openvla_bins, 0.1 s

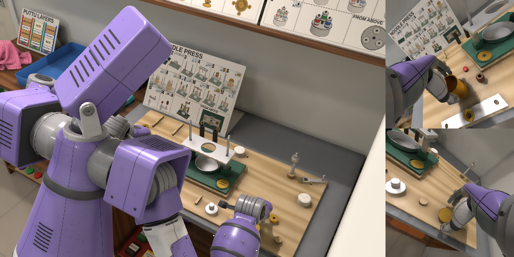R 193 300 1259, -1 76 65, 52 -55 65, 63, tips 15 8 125, 23 86 125, 6 86 125, -10 40 66. L -183 83 1456, 0 76 65, -52 55 -65, 61, tips 15 -9 124, 24 -85 126, 7 -83 126, -10 -40 66. Base. Camera 1100, 1 -76 -65

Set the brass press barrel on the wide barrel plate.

128 128 128 128 128 128 168 128 128 128 128 128 128 128 128 128 128 128 128 128 128 128 128 128 128 140 128 128 128 128 129 128 128 129 128 128 128 128 128 128 128
